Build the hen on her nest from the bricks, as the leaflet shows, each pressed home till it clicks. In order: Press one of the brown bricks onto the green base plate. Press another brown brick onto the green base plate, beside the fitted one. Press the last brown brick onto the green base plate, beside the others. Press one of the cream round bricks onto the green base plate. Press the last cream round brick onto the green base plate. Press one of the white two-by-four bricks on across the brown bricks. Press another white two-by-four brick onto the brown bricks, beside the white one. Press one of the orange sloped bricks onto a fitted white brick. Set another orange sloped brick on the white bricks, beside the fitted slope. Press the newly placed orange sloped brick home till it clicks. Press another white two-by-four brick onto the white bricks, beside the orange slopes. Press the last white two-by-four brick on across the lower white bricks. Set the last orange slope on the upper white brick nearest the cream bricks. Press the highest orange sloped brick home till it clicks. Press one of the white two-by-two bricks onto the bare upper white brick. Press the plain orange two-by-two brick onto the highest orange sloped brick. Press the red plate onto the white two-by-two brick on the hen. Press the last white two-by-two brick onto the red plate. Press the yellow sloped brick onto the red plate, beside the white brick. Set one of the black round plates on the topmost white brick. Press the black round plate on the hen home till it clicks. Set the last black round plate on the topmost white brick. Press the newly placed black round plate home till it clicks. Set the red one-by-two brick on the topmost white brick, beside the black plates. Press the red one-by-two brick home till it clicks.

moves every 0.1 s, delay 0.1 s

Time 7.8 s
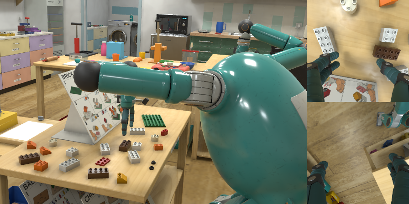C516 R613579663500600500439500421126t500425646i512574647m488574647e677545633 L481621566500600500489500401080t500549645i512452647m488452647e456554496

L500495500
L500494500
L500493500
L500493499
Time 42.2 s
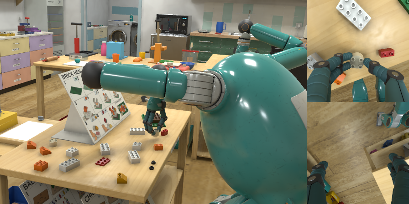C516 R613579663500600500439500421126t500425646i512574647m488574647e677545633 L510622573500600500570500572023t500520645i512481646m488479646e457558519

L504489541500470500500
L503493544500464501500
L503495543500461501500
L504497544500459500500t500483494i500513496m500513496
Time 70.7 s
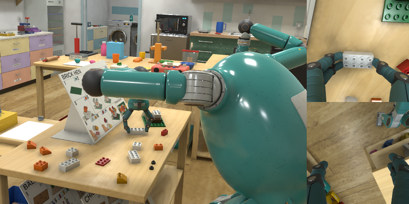C516 R613579663500600500439500421126t500425646i512574647m488574647e678545633 L491629586500600500599500512058t500538645i512462647m488462646e457564520

Lt500475494i500521496m500521496
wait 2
L500491500
L500481502500498500500
L503470509500489500500
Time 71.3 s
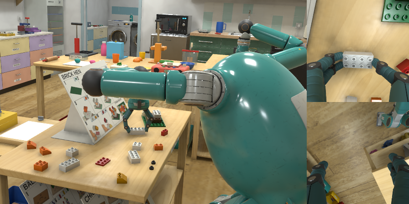C516 R613579663500600500439500421126t500425646i512574647m488574647e678545633 L491628586500600500599500512057t500537645i512463646m488463646e457564520

L507466519500479500500
L511472533500469501500
L514482543500461500500
L515491548500458500500
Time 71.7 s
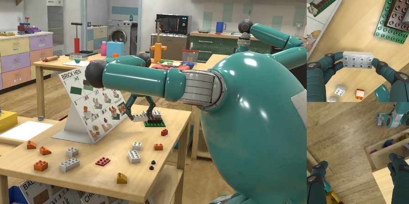C516 R613579663500600500439500421126t500425646i512574647m488574647e678545633 L494615594500600500592500540057t500537645i512463646m488463646e459558528

L515495549500458500500e524494546
L515499547500458500500
L514500543500458501500
L511503536500459501500
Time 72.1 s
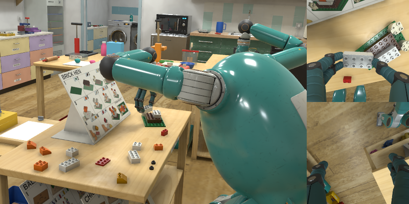C516 R613579663500600500439500421126t500425646i512574647m488574647e677545633 L500612615500600499551501586057t500537645i512463646m488463646e469556548

L509504528500461500500
L505506517500469500500
L503507509501479500500
L501505504501490500500
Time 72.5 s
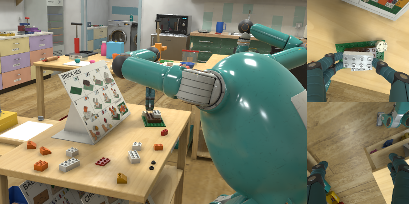C516 R613579663500600500439500421126t500425646i512574647m488574647e678545633 L503614628500600497497503600057t500537645i512463646m488463646e477557559

hold
hold
hold
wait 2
L500500499
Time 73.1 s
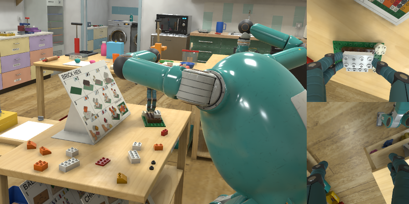C516 R613579663500600500439500421126t500425646i512574647m488574647e678545633 L504615629501600498488502599057t500537645i512463646m488463646e478557559

hold
hold
hold
L500505500500499501500
L500510501
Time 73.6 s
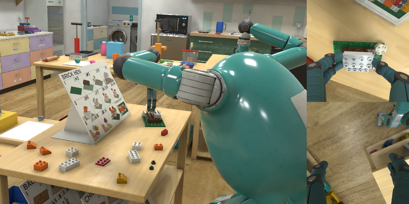C516 R613579663500600500439500421126t500425646i512574647m488574647e678545633 L504615628501600498488502599057t500537645i512463646m488463646e478557559

L501513501500500501500
L502512500
L502509500
L501507500
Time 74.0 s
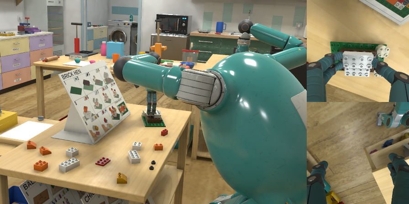C516 R613579663500600500439500421126t500425646i512574647m488574647e678545633 L504620629499600498487502599057t500537645i512463646m488463646e478560560

L501505500
L501503501
L500505500
L500509499499500500500
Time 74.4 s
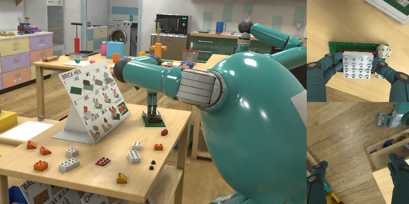C516 R613579663500600500439500421126t500425646i512574647m488574647e678545633 L504622629499600498488502599057t500537645i512463646m488463646e478561560

L501515498
L501519497498500499500
L501518497
hold
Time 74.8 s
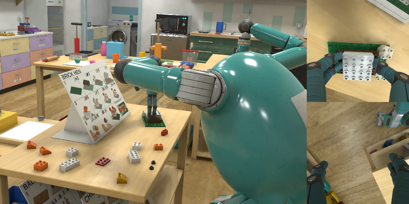C516 R614579663500600500439500421126t500425646i512574647m488574647e678545633 L504623629499600498487502599057t500538645i512463646m488463646e478562560

hold
L501508499t500480496i500514498m500514498
L500502500t500493500i500505500m500505500
L501501500t500501500i500499500m500499500
L501501499t500502500i500499500m500499500
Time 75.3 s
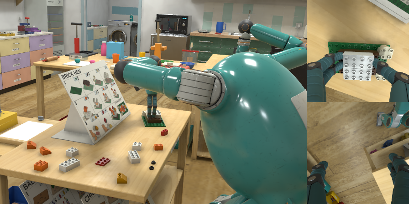C516 R613579663500600500439500421126t500425646i512574647m488574647e678545633 L504623629500600497488503599058t500538645i512463646m488463646e478561560

L500500499t500503500i500498500m500498500
L500498499t500504500i500496500m500496500
L499488497t500505500i500495500m500494500
L497479491t500495500i500505500m500505500
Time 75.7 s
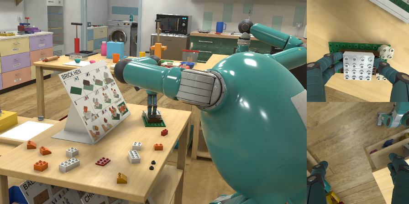C516 R613579663500600500439500421126t500425646i512574647m488574647e678545633 L505623628500600497488503599064t500542645i512460646m488460646e478561560

L490477474t500495500i500505500m500505500
L484481456
L479486445t500495500i500505500m500505500
L478489443500499500500i500505500
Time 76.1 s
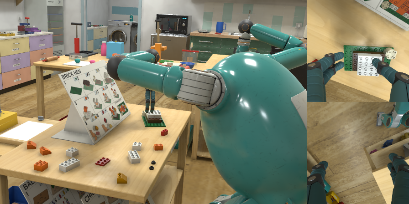C516 R614579663500600500439500421126t500425646i512574647m488574647e678545633 L501614617500600497488503599059t500539645i512463646m488463646e471556551

L478492442t500495500m500504500
L478493444499498500500t500498500i500502500e478492445
L476495444t500493499i500505499m500506499e482490441
L475496444499498499500t500498500i500501500m500501500
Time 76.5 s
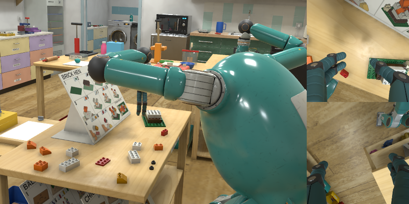C516 R613579663500600500439500421126t500425646i512574647m488574647e678545633 L492610593499600498486502599050t500534645i512467646m488467646e459554527

L473496444500498499500t500495500i500504500m500504500
L471497444t500502501i500498501m500498501
L469497446500499500500
L467497448500498500500
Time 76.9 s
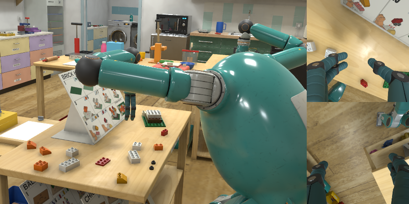C516 R613579663500600500439500421126t500425646i512574647m488574647e678545633 L481608568500600498483502599043t500530645i512470646m488470646e456551499

L464498450
L460499453499498500500
L455500458
L452500464500498500500
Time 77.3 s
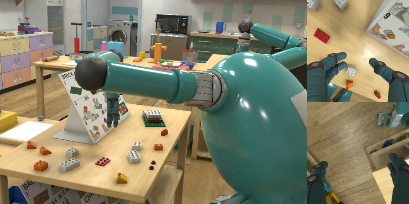C516 R613579663500600500439500421126t500425646i512574647m488574647e678545633 L465608546500600498481502598047t500533645i512468647m488468647e462547472

L447501471
L443502479500498501500e504497494
L441503489500498501500
L440504497
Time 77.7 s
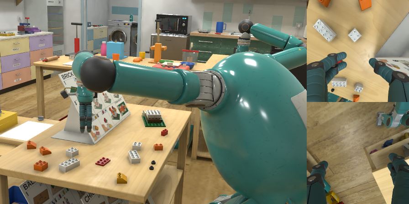C516 R614579663500600500439500421126t500425646i512574647m488574647e678545633 L443608533501600499478502598047t500533645i512468647m488468647e467545463

L439507503500499500500
L440509509501498501500
L442511514
L446512516500499501500
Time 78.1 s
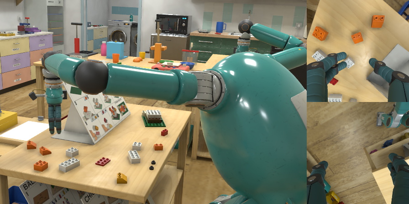C516 R613579663500600500439500421126t500425646i512574647m488574647e678545633 L416611533501600500476501597047t500533645i512468647m488468647e461550473

L454515516500498501500
L466517513
L478516509
L489513506
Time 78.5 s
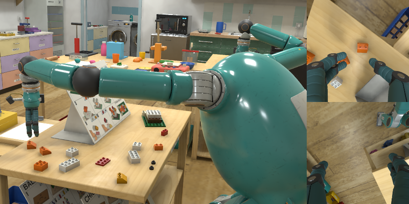C516 R613579663500600500439500421126t500425646i512574647m488574647e678545633 L397617538501600500474500596047t500533645i512468647m488468647e456557493

L496508504
hold
hold
hold
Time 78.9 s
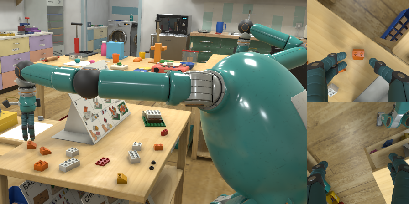C516 R613579663500600500439500421126t500425646i512574647m488574647e678545633 L394620539500600500474500596047t500533645i512468647m488468647e455560497

L500507500
L499514500500499500500t500499500i500501500m500501500
L499518500
L499517501t500496500i500505500m500504500
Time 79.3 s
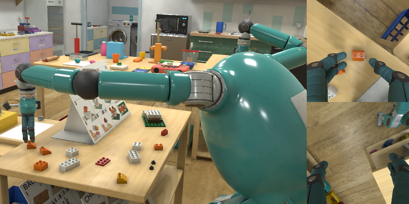C516 R613579663500600500439500421126t500425646i512574647m488574647e678545633 L393623539500600500473500596047t500533645i512468647m488468647e455561497

L500513500t500499500i500501500m500501500
L500508500t500496499i500503499m500504499
L500504500t500497500i500503500m500503500
Lt500496499i500503499
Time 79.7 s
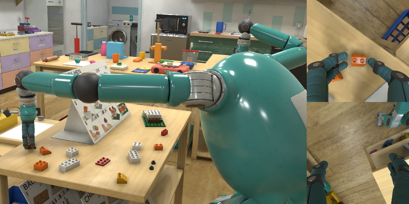C516 R613579663500600500439500421126t500425646i512574647m488574647e678545633 L393629539500600500473500596042t500530645i512471647m488471647e455563498

Lt500493499i500506499m500505499
Lt500499500i500501500m500501500
Lt500497500i500503500m500504500
Lt500497501i500503501m500504501
